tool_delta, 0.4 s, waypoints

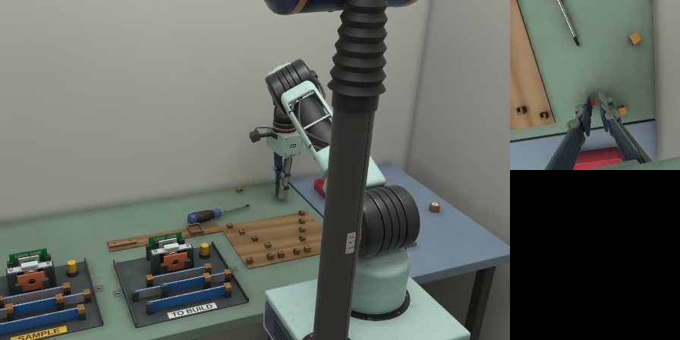R 96 772 1517, 0 100 0, -46 0 89, 14. Base. Camera 803, 1 43 90, 100 -3 0

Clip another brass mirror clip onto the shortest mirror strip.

R606428446500500503486 B500500500
